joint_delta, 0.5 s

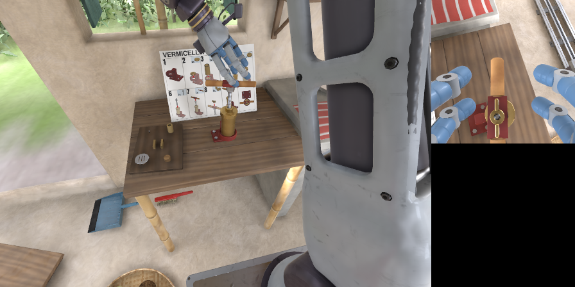R joints -15 23 93 -32 87 -142, 798 -3 325, -17 -60 -78, -97 26 1, 60, tips 19 -38 147, 18 38 146, -18 38 146, -18 -38 146. Torso joints 356. Camera 309 173 568, 68 -15 -72, -21 -98 0

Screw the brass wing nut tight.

R486488524496503528501t500500500i500501500m500499500r500500500
